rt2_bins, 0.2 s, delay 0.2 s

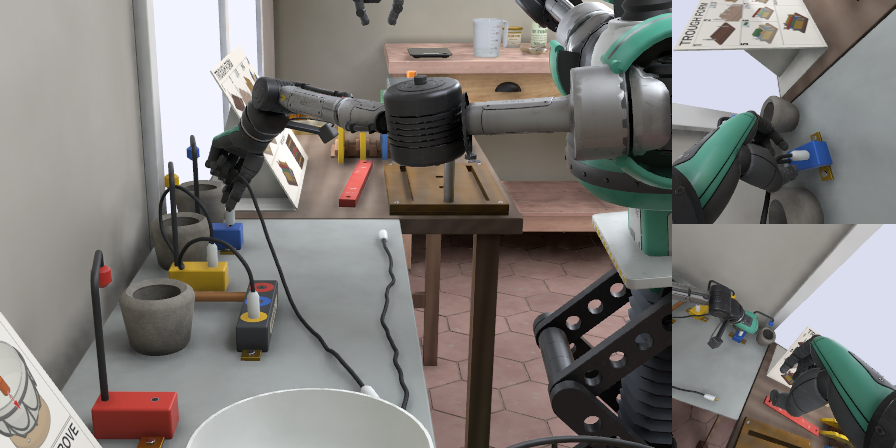R 413 -268 1218, 0 0 -100, 100 0 0, 15, tips 15 26 125, 15 69 126, 7 43 74, -10 40 66, -21 39 60. L 651 -157 933, 38 15 -91, -38 92 0, 13, tips 16 -26 125, 15 -66 125, 7 -44 74, -10 -40 65, -21 -39 58. Base. Camera 321 1241 1343, 10 -95 -30, -99 -11 -1

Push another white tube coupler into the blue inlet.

0 128 128 128 128 128 128 215 128 128 128 128 128 128 128 128 128 128 128 128 128 128 128 128 128 128 128 128 128 225 128 127 128 128 128 128 128 128 128 128 128 128 128 128 128 128 128 128
